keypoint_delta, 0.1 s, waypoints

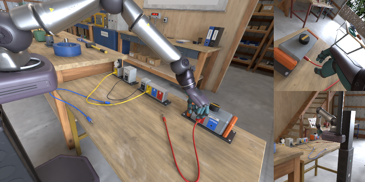R 298 359 464, 5 100 5, 77 -1 -64, 23, tips 15 28 125, 24 66 126, 6 66 126, -10 40 66, -22 39 59. Base. Camera 460, 4 49 87, 100 -9 0

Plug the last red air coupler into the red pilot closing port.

R439483494494501489499501514t500500500i500501500m500500500r500500500l500500500 B500500500
